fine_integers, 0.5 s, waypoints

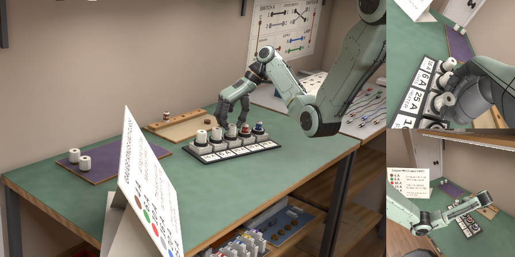R 534 -192 86, 0 0 -100, 63 78 0, 29, tips 19 30 149, 30 79 150, 8 78 150, -13 48 80. Base. Camera -130 1282 723, 45 -81 -38, -86 -51 8
53382,-19160,8582,-10432,-29610,-18,2898,1926,3033,14861,3040,7884,14967,824,7797,14990,-1332,4827,7968,0,0,0

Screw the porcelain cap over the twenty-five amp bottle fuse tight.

53374,-19135,8574,-14262,-27961,-35,1085,2005,4301,14549,3002,7414,14830,829,7179,14767,-1332,4827,7568,3,-1,-1
